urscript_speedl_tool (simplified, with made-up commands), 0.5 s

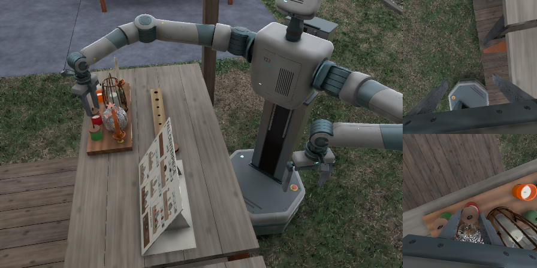R -501 954 1139, 1 100 0, 34 0 94, 49. L 385 920 684, 2 100 -2, -99 1 -15, 128. Base. Camera 1065, 1 70 72, 100 -2 0

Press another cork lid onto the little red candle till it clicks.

right: speedl(in_tool([-0.003, 0.006, 0.006, 0.00, 0.00, 0.00]), a=5)
right: rq_move(177)
left: speedl(in_tool([0.000, 0.000, 0.000, 0.00, 0.00, 0.00]), a=5)
left: rq_move(1)
set_base([0.000, 0.000, 0.000])
